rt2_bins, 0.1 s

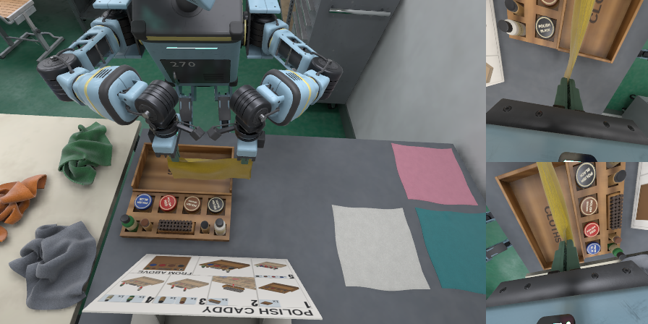R 552 -41 184, 1 0 -100, 100 -10 1, 2. L 567 159 184, 0 -1 -100, -100 9 0, 2. Base. Camera 956 104 770, -54 7 -84, 6 100 4

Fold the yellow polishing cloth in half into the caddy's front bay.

0 128 128 128 128 128 128 255 128 128 128 128 128 128 255 129 120 128
